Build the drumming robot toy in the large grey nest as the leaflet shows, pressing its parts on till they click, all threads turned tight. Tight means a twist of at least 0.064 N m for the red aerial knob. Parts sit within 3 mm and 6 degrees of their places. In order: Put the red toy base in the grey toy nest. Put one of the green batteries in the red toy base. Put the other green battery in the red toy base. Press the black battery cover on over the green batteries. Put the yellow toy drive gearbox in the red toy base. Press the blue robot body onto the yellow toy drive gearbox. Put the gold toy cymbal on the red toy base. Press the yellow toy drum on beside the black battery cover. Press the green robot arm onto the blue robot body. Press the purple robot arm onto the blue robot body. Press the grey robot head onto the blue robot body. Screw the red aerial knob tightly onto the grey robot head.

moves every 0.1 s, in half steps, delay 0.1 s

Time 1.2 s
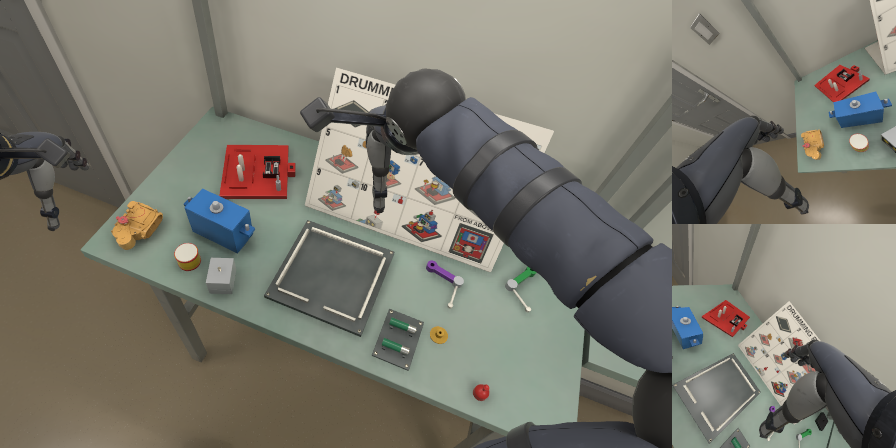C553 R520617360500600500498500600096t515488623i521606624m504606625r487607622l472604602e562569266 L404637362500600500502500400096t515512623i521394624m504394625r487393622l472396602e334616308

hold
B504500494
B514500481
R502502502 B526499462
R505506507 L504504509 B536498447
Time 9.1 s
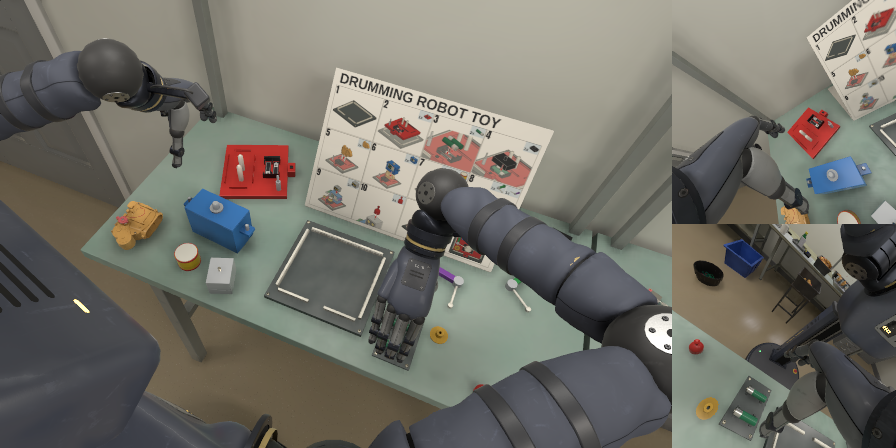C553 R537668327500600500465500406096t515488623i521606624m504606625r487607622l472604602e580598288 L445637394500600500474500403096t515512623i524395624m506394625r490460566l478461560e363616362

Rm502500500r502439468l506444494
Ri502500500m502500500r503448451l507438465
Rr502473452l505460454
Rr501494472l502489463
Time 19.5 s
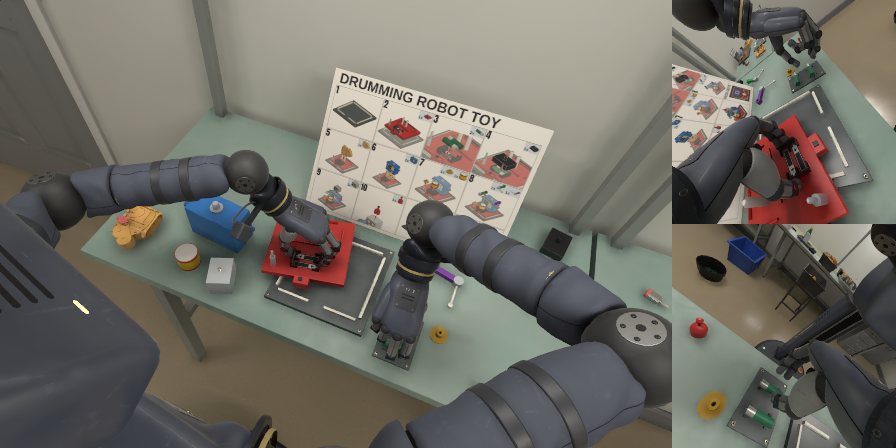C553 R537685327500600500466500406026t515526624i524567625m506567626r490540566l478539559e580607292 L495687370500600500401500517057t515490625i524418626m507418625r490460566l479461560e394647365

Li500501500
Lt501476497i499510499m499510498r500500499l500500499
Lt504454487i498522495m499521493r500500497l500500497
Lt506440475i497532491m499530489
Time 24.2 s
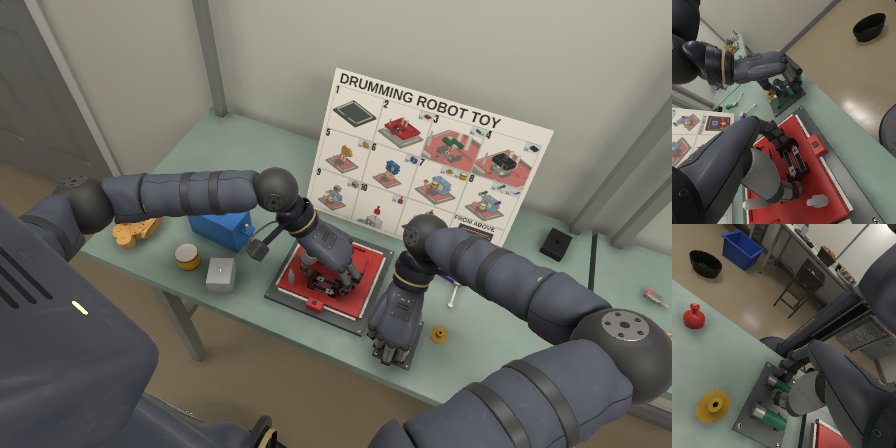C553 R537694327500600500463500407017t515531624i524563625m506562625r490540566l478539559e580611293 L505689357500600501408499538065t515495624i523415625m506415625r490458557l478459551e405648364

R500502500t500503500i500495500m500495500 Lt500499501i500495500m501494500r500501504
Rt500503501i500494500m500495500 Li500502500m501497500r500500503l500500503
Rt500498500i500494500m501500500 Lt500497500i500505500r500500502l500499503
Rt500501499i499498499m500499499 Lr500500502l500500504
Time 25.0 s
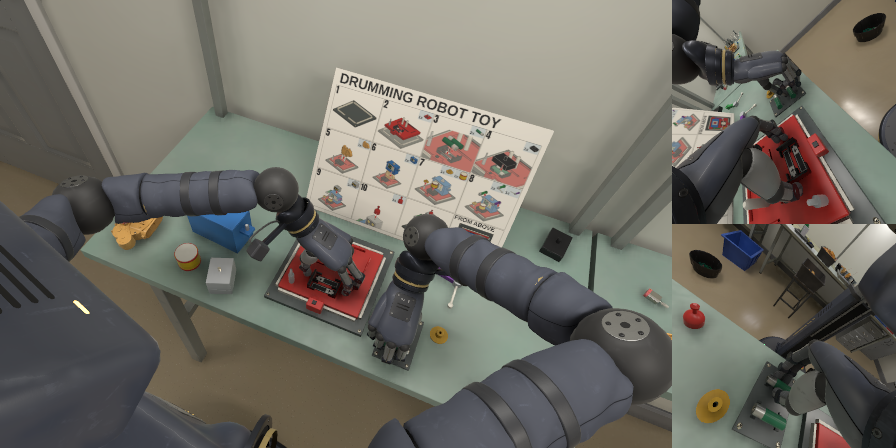C553 R537694327500600500463500407010t515533624i524558625m506558625r490540564l479539558e580611293 L505689357500600501408499538070t515494624i523412625m507407625r490460564l478461559e405648364

Ri499494498r500500497l501501497
hold
Rm499494497r500500497 Lm499501500
Rr500500497l500500498
L500496500m499502500
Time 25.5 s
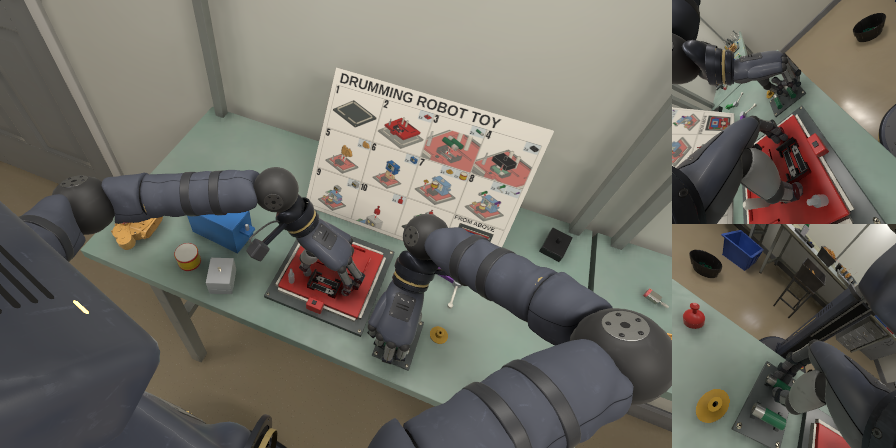C553 R537694327500600500463500407010t515533624i524558625m507557625r490540561l479540555e580611293 L505689357500600501408499538070t515494624i523412625m507408625r490460566l479461560e405648364

Rr500501497l500500498 L500466500
R500498502 L498434502t500505500i500495500m500496500
R495472505 L480412508t500508500i500492500m501493500e487452516
R485440513r500501499l500501499 L456410515498500502500m501495500e462448517
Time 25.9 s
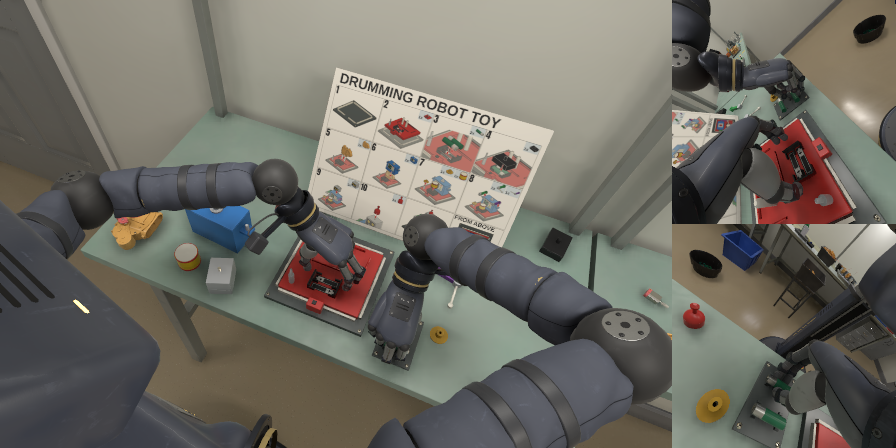C553 R537694327500600500463500407010t515533624i524558625m506557625r490540558l479540552e580611293 L505682357500600501408499538070t515495624i523411626m506409625r490460566l479461560e405644365

R463420529 L423436527496500501500
R442418543 L396468538496500501500
R423434558r499501499l500501499 L383490543495498503500
R413460566 L383496543493498503500
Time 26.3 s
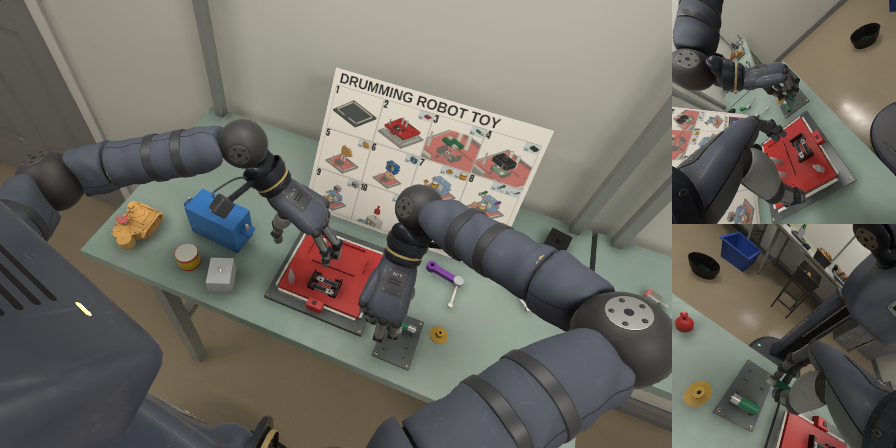C553 R530679333500600500463500407010t515533624i524557625m506557625r490541557l478541551e577605297 L490669363499600500408500538083t515502624i523404626m507404625r490460566l479461560e392638367

R413492568e436494583 L383496543493500503500
R415516566e433504578 L383498541495500503500
R427530557e437518569 L385498542495500503500
R442536543e448526553 L385500542495500505500
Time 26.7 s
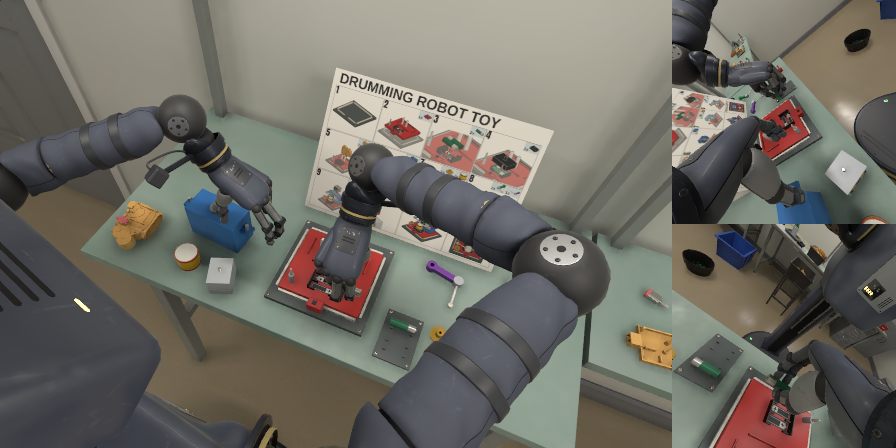C553 R512675347500600500463500407010t515533624i524557625m506557625r490542556l478542551e564604315 L465668372498600496407500537083t515502624i523404626m507404625r490460566l479461560e372638363

R466538528e467522532 L385502542495500505500
R485534513e485518515 L385504542495498503500
R497522504e497510504 L385504542495498503500
L386506540495500503500
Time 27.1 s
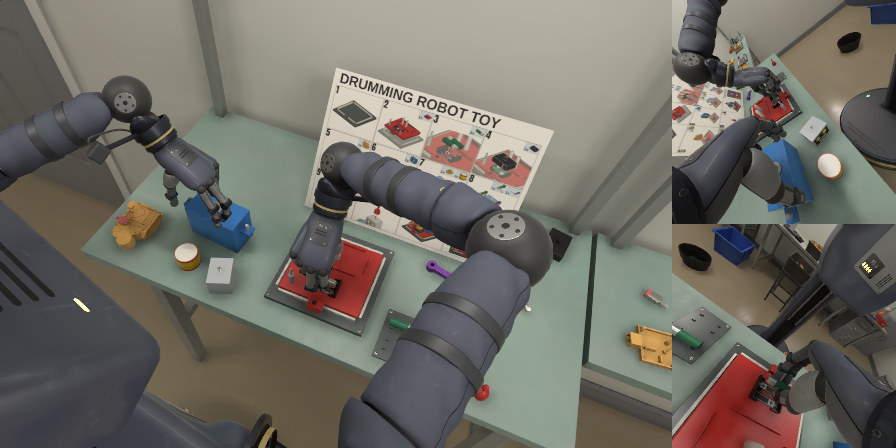C553 R503684354500600500463500407010t515533624i524557625m506557625r490542556l478542551e555609323 L437668382496600492407499536083t515502624i523404626m507404625r490460566l479461560e352636354

L388508540495500503500
L394512539495500503500
L414530531495500503500e475496481
L440544522
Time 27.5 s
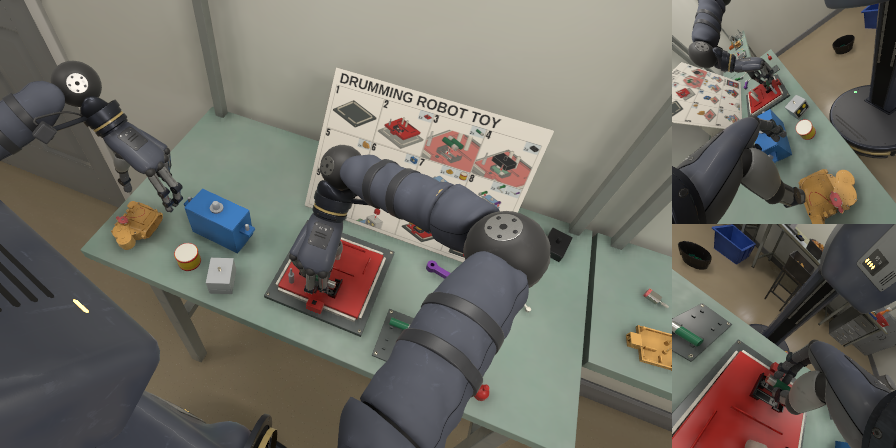C553 R503684354500600500463500407010t515533624i524557625m506557625r490542556l478542551e555609323 L416670390495599489407499536083t515502624i523404626m507404625r490460566l479461560e346635350

L469548512
L491542504
L500524498
hold
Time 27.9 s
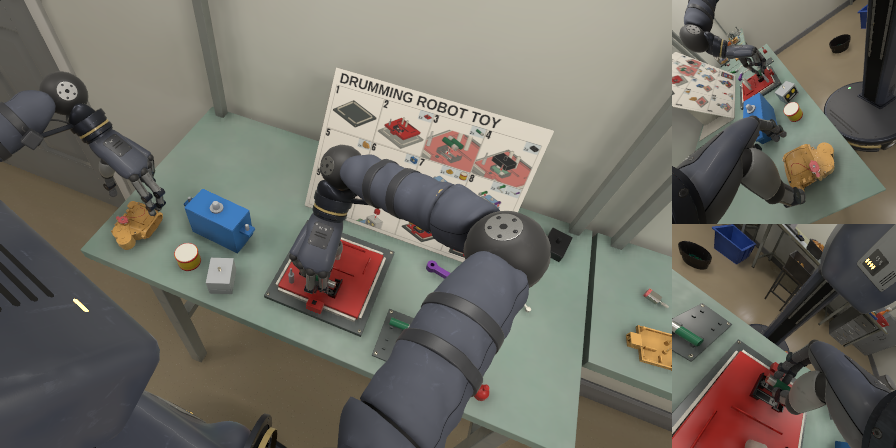C553 R503684354500600500463500407010t515533624i524557625m506557625r490542556l478542551e555609323 L408679393494599488407499536083t515502624i523404626m507404625r490460566l479461560e344637348

hold
L500500500
hold
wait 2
R500504500
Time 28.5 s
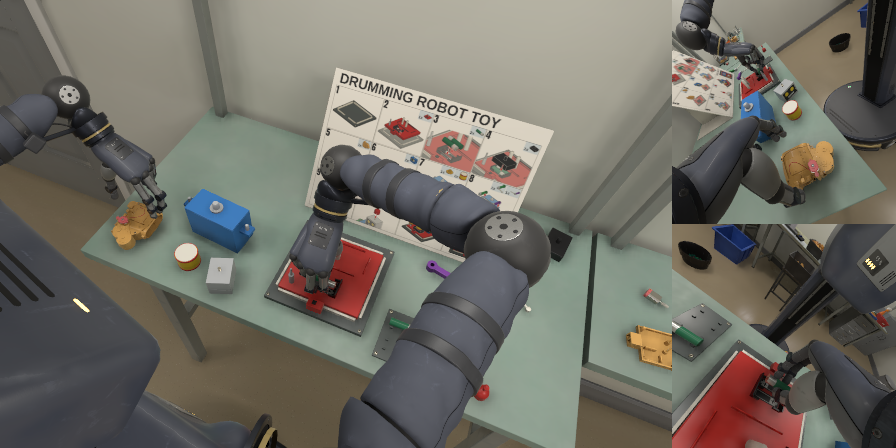C553 R503684354500600500463500407010t515533624i524557625m506557625r490542556l478542551e555609323 L408680392494599488407499536083t515502624i523404626m507404625r490460566l479461560e344637347

R500510500
R500512498
R500510498t501509498i499496499m500496499r500501500
R500506500500502498500t500503500i500499500m500499500
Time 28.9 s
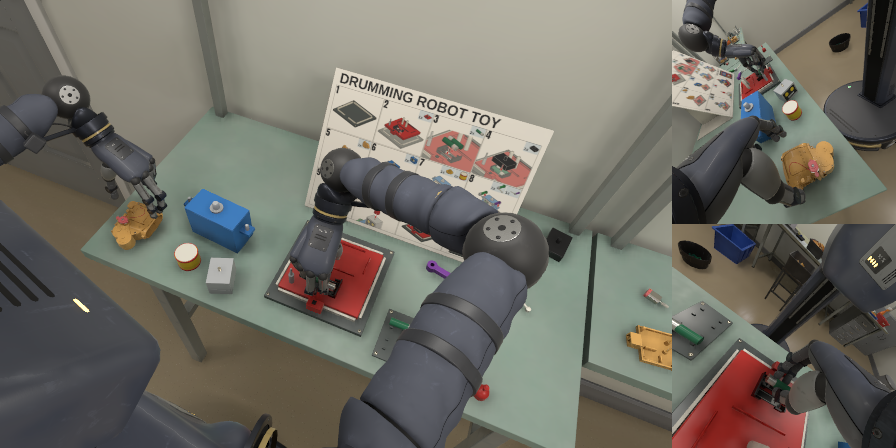C553 R503686354500600500463500407010t515533624i524557625m506557625r490542556l478542551e555610323 L408680392494599488407499536083t515502624i523404626m507404625r490460566l479461560e344637347

Rt500499500i500501500m500501500r500499500
R500500500500500500500t500498500i500502500m500502500r500499500
Rt500497499i500504499m500503499
Rt500496500i500505500m500504500
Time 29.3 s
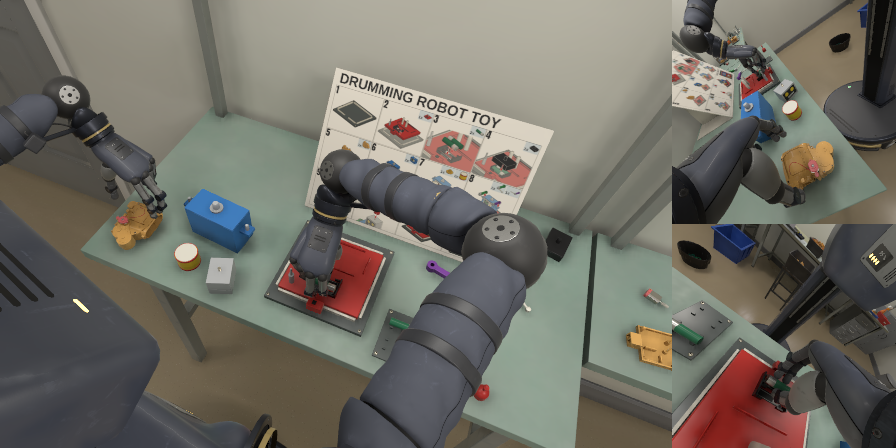C553 R503687354501600500463500407013t515531625i524559625m506559625r490541556l478542551e555610323 L408680392494599488407499536083t515502624i523404626m507404625r490460566l479461560e344637347

Rt500497500i500505500m500505500r500500501l500500501
Rt500499500r500498503l500499504
R500498500r500499506l501497504
R500490500m500501500l500499504
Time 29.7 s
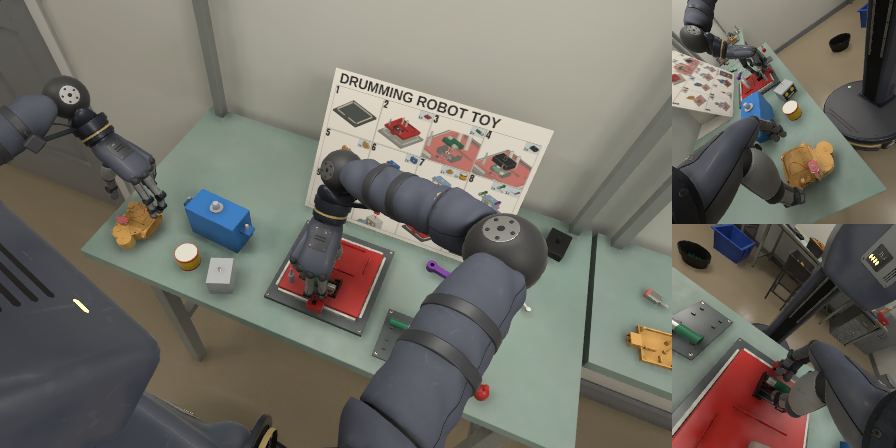C553 R503687354500600500463500407021t515528624i524564625m506564625r490540558l478541553e555611323 L408680392494599488407499536083t515502624i523404626m507404625r490460566l479461560e344637347

R500484500t500505500i499496500m500496500r500500507l501499506
R500486500t500505500i499495500m500495500
Rt500505500m500495500
Rt500505500i500495500m500495500
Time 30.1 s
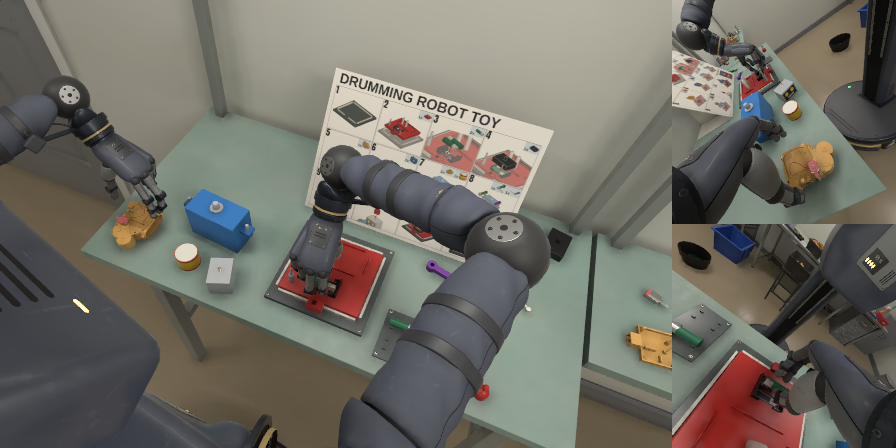C553 R503684354500600500463500407014t515532624i523561625m506561625r490540566l479539559e556609323 L408680392494599488407499536083t515502624i523404626m507404625r490460566l479461560e344637347

Rt500504500i500495500m500495500
Rt500504500i500495500m500495500
Rt500505500i500495500m500495500
Ri500495500m500495500
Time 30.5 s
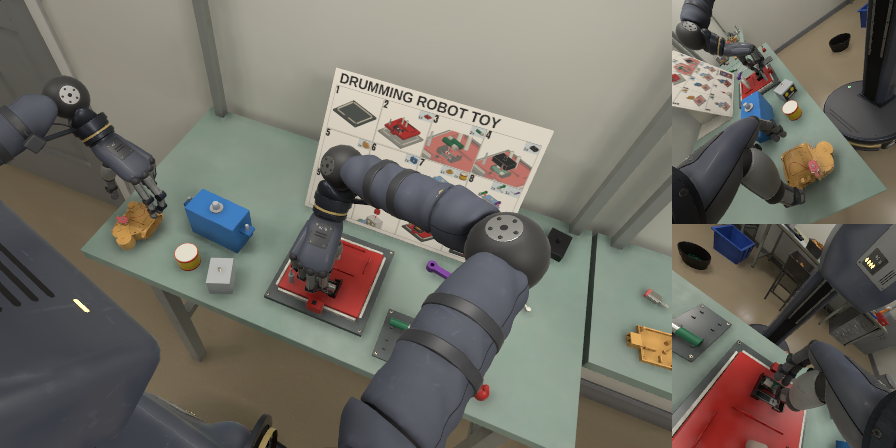C553 R503684354500600500463500407003t515537624i523555626m506555626r490540566l479539560e556609323 L408680392494599488407499536083t515502624i523404626m507404625r490460566l479461560e344637347

R500502498t500505500i500496500
R500508500t500501499i500499499m500499499
R500516500t500505498i499498499m500498498r500501499l500500499
R500520500t500506498m500497498r500500497l500500497
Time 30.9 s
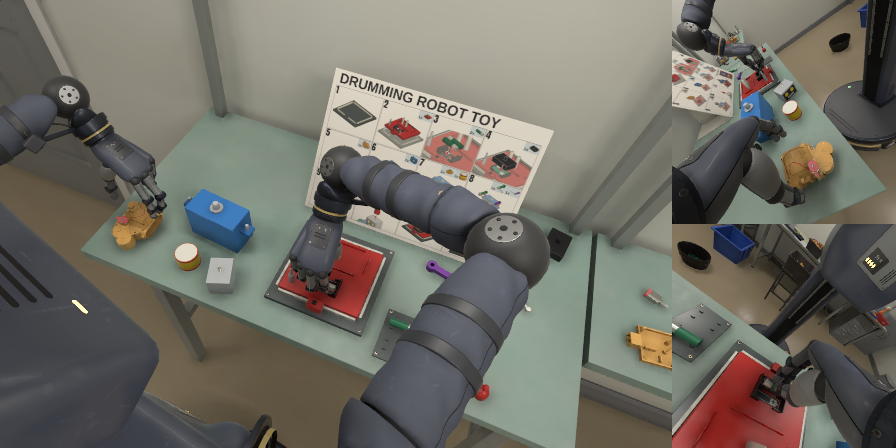C553 R503685354500600500463500407000t515540624i524552625m506552626r490540566l479539560e556610323 L408680392494599488407499536083t515502624i523404626m507404625r490460566l479461560e344637347

R502522500i499498499
R502524500r500500497e495508505
R500524500r500500497l501501498e498506502
R500522500l501501498e495508505
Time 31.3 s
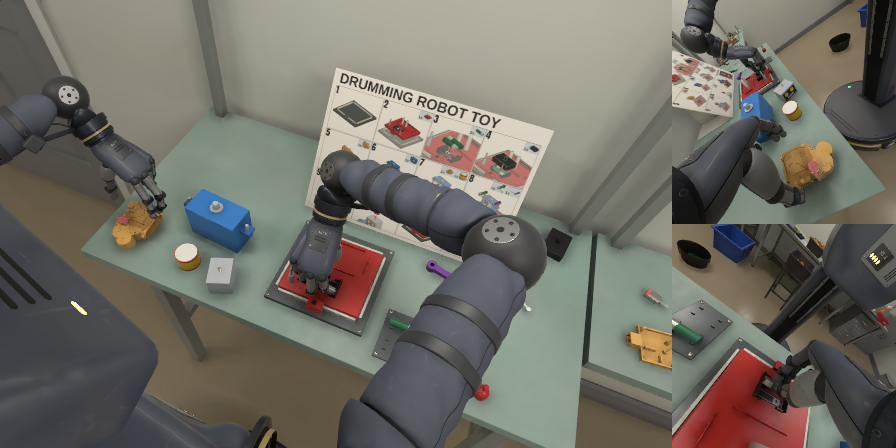C553 R503687354500600500462500407000t515541624i523551625m507553625r490540563l478539557e555611323 L408680392494599488407499536083t515502624i523404626m507404625r490460566l479461560e344637347

R502522500
Rr500501499l500500499
R502522500
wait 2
R500512500
R500502500r500501499
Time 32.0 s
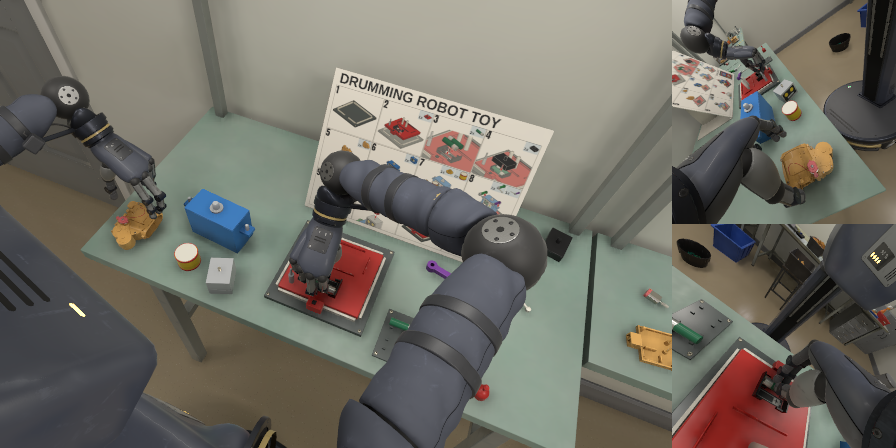C553 R503687354500600501462501407000t515540624i523551625m507553625r490541560l478540555e555611323 L408680392494599488407499536083t515502624i523404626m507404625r490460566l479461560e344637347

R500500500t500503498i500501500m499499499r500500501l500500501 L502500502
Rt500497500i501505501m500504500r500500502l500500502
Rt500492501i501508501m500507500
Rt500491501r500500502l500500502
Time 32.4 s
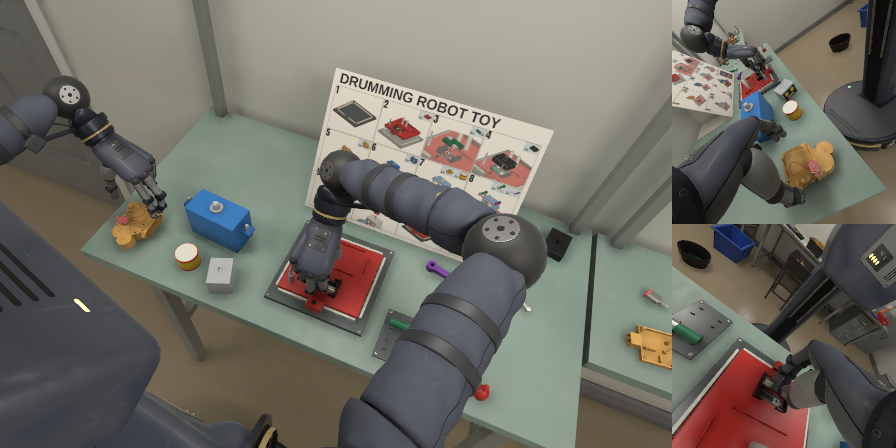C553 R503687354500600500463500407000t515541624i523554625m506554625r490541562l478540556e555611323 L408680392494599488407499536083t515502624i523404626m507404625r490460566l479461560e344637348

Rt500492501i500505500r500500502l500500502
Rt500496500m500502500r500500502
Rt500499500r500500502
R502496498t500501500r500500502l501500501
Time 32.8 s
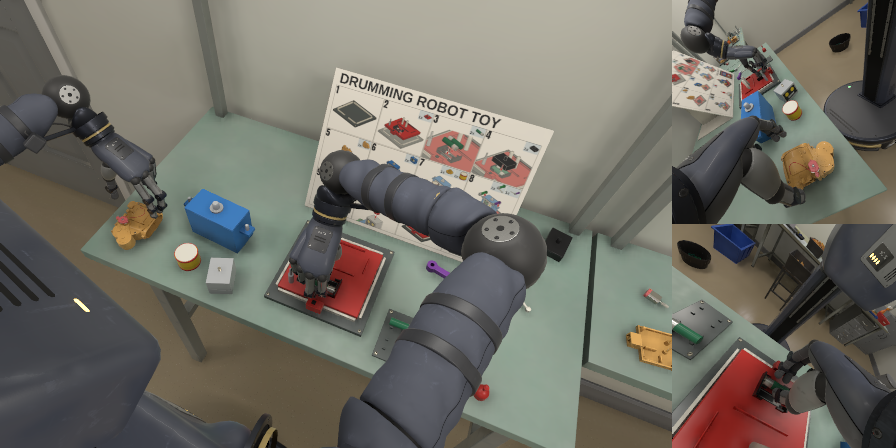C553 R503687354500600500463500407013t515532625i524560625m506560625r490541564l478540558e555611323 L408680392494599488407499536083t515502624i523404626m507404625r490460566l479461560e344637348

R518480491
R540464482t500497500i500504500m500504500r500499501
R576470469t500494500i500507500m500507500l500499501e554474448
R603486458e565480432
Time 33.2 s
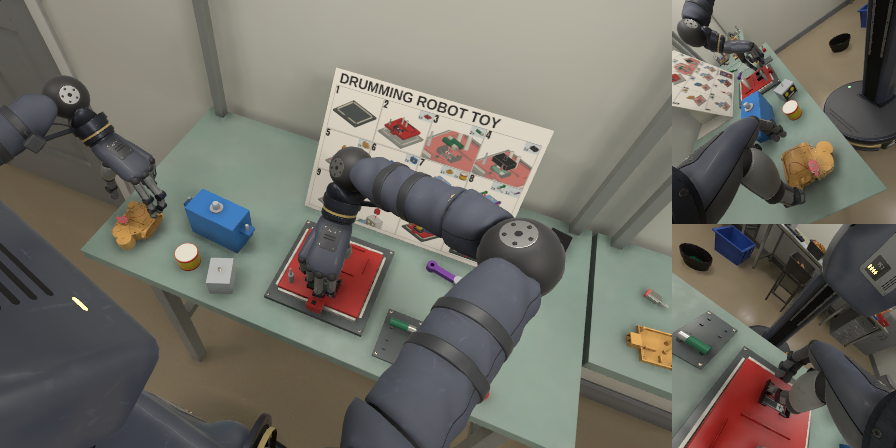C553 R509682351500600500463500407016t515531625i524562625m506562625r490540566l479540559e559609320 L408680393494599488407499536083t515502624i523404626m507404625r490460566l479461560e344637348

R612494452e567490424
R610496453e560500425
R596500458e549502432
R576506467e536504444
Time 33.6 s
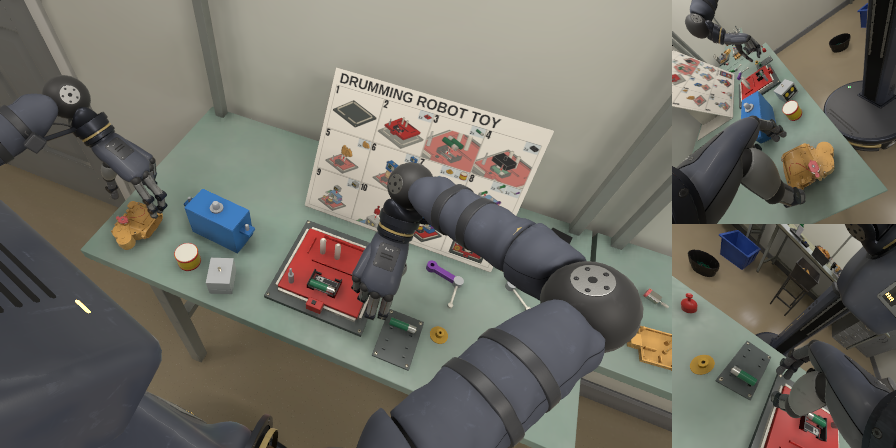C553 R532681341500600500462500407026t515527625i524567625m507567625r490540566l478539560e572606305 L408680392494599488407499536083t515502624i523404626m507404625r490460566l479461560e344637348

R547518479e518510473
R522528492
R507522497
R502510500
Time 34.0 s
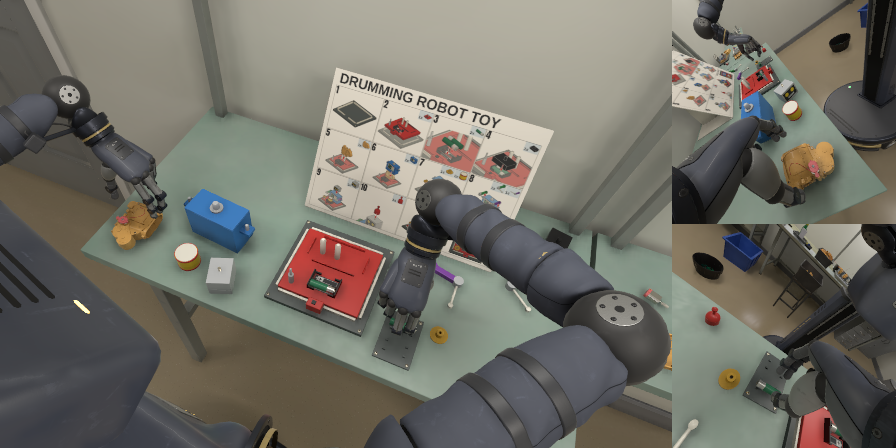C553 R541685337500600500463500407026t515527625i524567625m507567625r490540566l478539560e577608297 L408680392494599488407499536083t515502624i523404626m507404625r490460566l479461560e344637348

hold
hold
hold
R500522500500498500500
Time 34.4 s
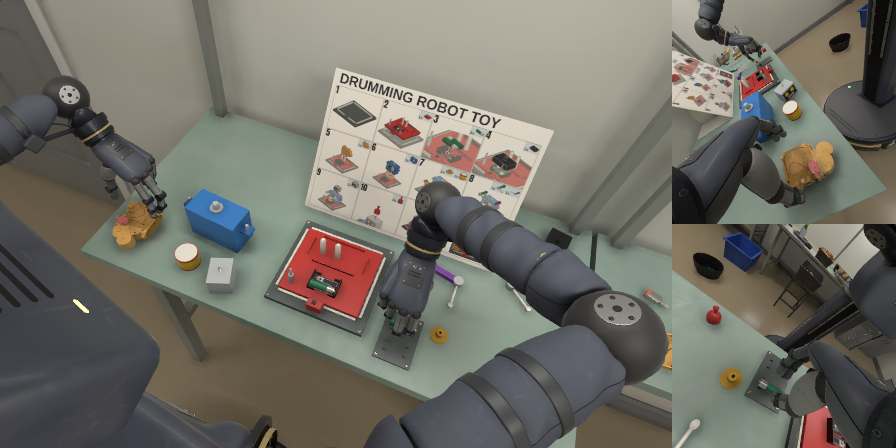C553 R541685337500600500463500407026t515527625i524567625m507567625r490540566l478539560e577609297 L408680392494599488407499536083t515502624i523404626m507404625r490460566l479461560e344637348

R500542500t500502500
R500544498500498500500t501507498i500497499m500498499l500500499
R500532500t500505500i500496500m500496500l501500500
R500516500t500505500i500495500m500495500
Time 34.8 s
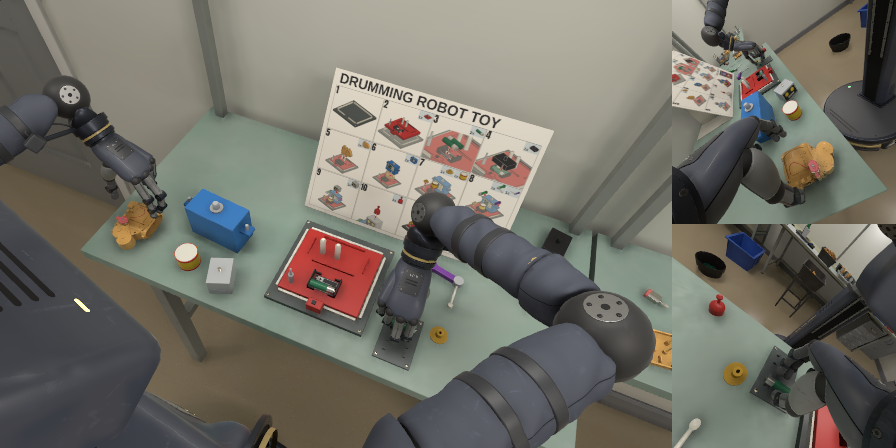C553 R541694337500600500464500407019t515532624i524565625m507566625r490540566l479539559e577613299 L408680392494599488407499536083t515502624i523404626m507404625r490460566l479461560e344637348

hold
Rt499503500i500495500m500495500
Rt499504500i500495500m500495500
Rt499505500i500495500m500495500
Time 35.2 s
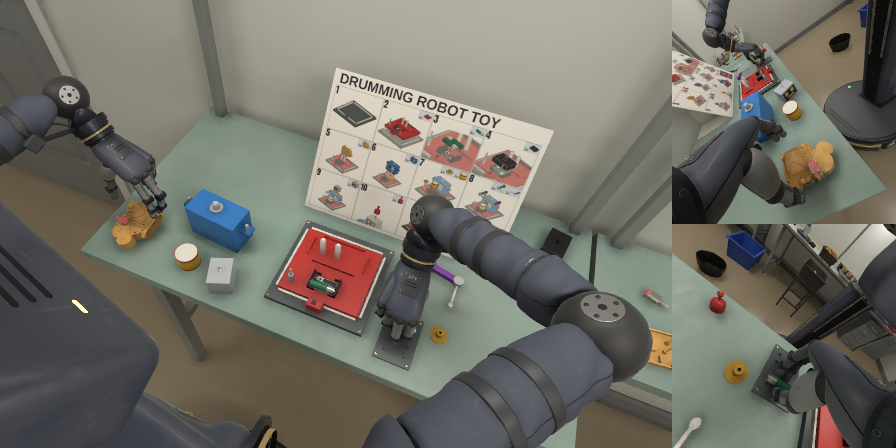C553 R541694338501600500464501407013t516533625i524561625m507561625r490540566l479539559e577613299 L408680392494599488407499536083t515502624i523404626m507404625r490460566l479461560e344637348

Rt499501500i500498500m500499500
Rt500505498i499498499m500498499
Rt500510496i499496498m499497498r500500498l500500498
Rt501513496i499495498m499495498r500500497
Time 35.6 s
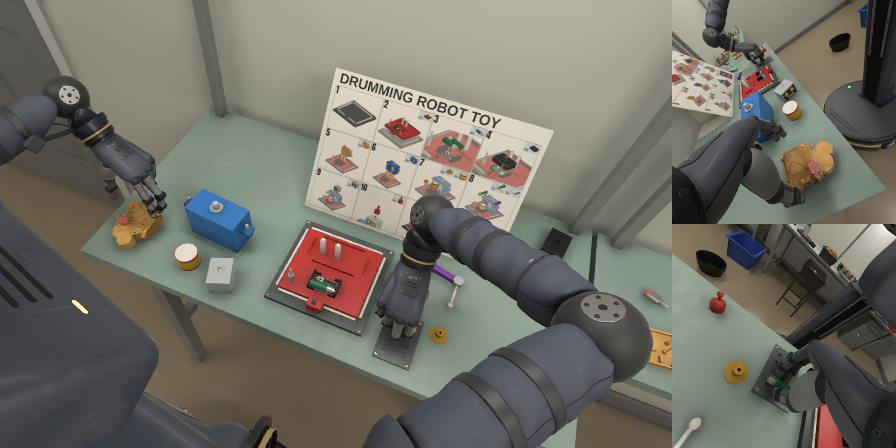C553 R541694337501600500464501407011t516533625i524559626m507559625r490540566l479539559e577613299 L408680392494599488407499536083t515502624i523404626m507404625r490460566l479461560e344637348

Rl501500497
Rm500495498r500500497l501500497
Ri499494498r500500497
Rr500500497l500500498
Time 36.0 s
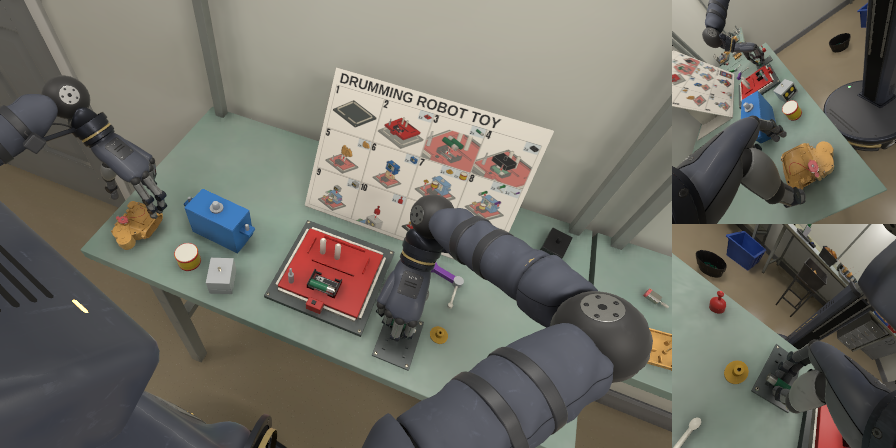C553 R541694337501600500464500407010t515535624i524559625m506559625r490540562l480539556e577613299 L408680392494599488407499536083t515502624i523404626m507404625r490460566l479461560e344637348

Rr500500497l500500498
R500498500
R493474503500502500500r500501497l500501498e498482500
R489448506500506500500e499472496
R484446507500526500500e505478487
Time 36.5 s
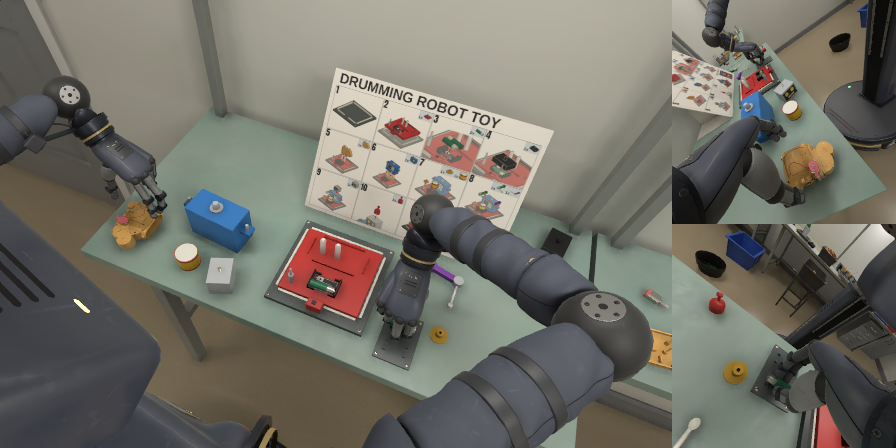C553 R540692338501600500463500407010t515535624i524559625m506559625r491540559l479539553e577611299 L408680392494599488407499536083t515502624i523404626m507404625r490460566l479461560e344637348

R484462507500550500500r499501499l500501499e513492474
R484472509500562502500e514492472
R481474512500562502500
R477472514500562500500r500501499l500501499
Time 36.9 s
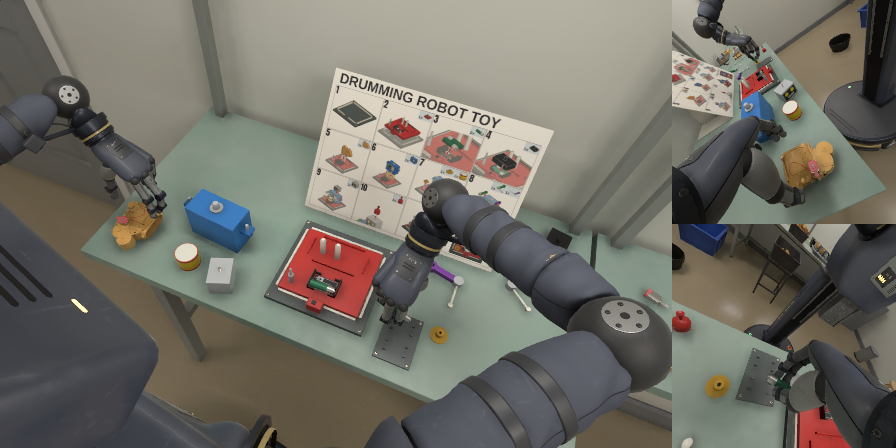C553 R537682340500600500433500426010t515535624i524559625m506559625r490541557l479541552e579608293 L408680392494599488407499536083t515502624i523404626m507404625r490460566l479461560e344637348

R475472513500562500500
R475474513502562500500e514492464
R477480514502562500500r500502499e514492460
R477484514502564502500e512492464
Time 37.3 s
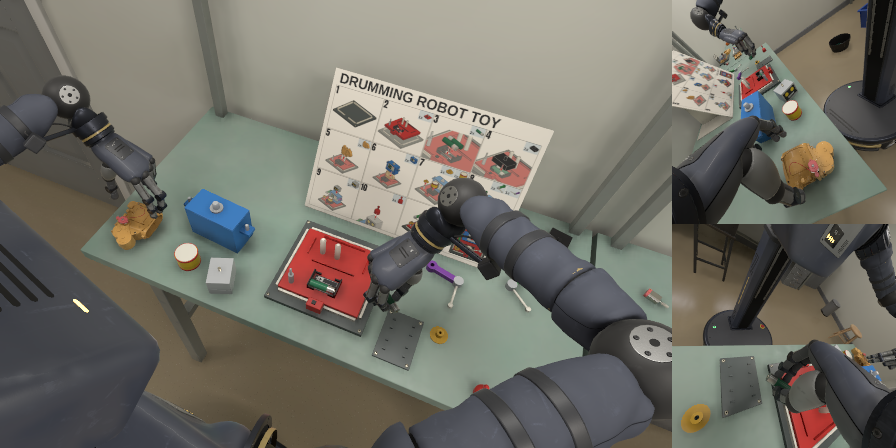C553 R532677343501600500409501458010t515535624i524559625m506559625r490542556l478542551e582607288 L408680392494599488407499536083t515502624i523404626m507404625r490460566l479461560e344637348

R475486513500564502500e514506460
R475488513500562500500e514512462
R475492513500562500500e511506466
R475494513502562500500e506492471
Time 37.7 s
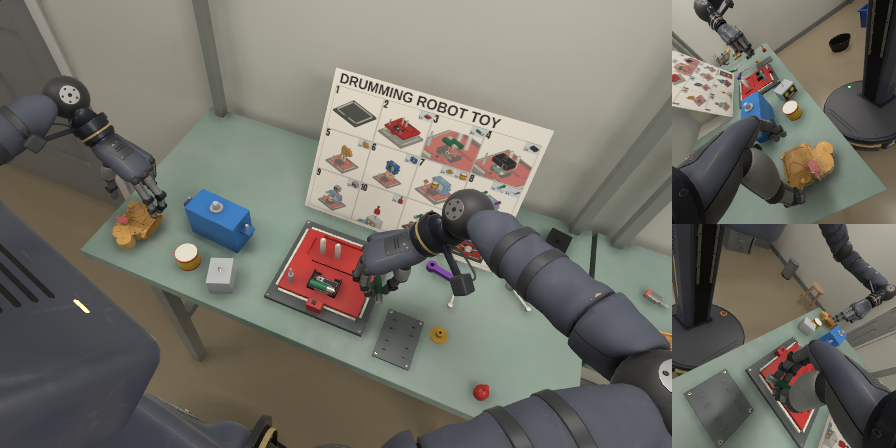C553 R527674346500600500400500504010t515535624i524559625m506559625r490543556l478542551e584607280 L408680392494599488407499536083t515502624i523404626m507404625r490460566l479461560e344637348

R475496513502562500500
R475498513500562500500e504496482
R475502513500562502500e502502492
R475504513500562502500e502512498
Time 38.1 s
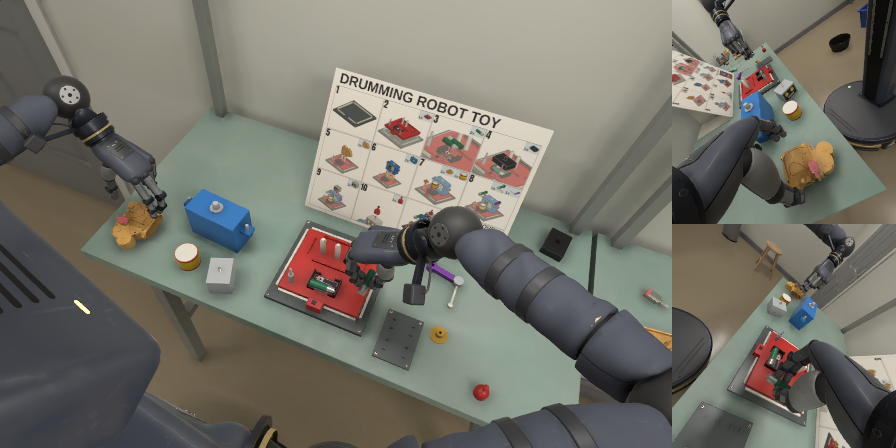C553 R521673349501600500412501547010t515535624i524559625m506559625r490543556l478542551e585606275 L408680392494599488407499536083t515502624i523404626m507404625r490460566l479461560e344638348

R475506511500562500500e501512506
R477508514500562500500e498514518
R474508515502562500500e494512531
R474508515502564500500
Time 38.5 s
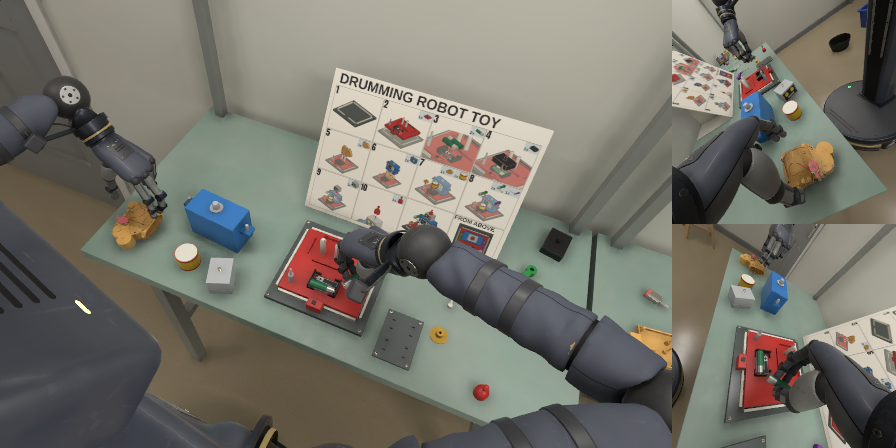C553 R516675351500600500441500581010t515535624i524559625m506559625r490543556l478542551e585608277 L408680392494599488407499536083t515502624i523404626m507404625r490460566l479461560e344637348

R476510516500564500500
R476510516500564500500
R474510515502564498500
R477510514502564498500
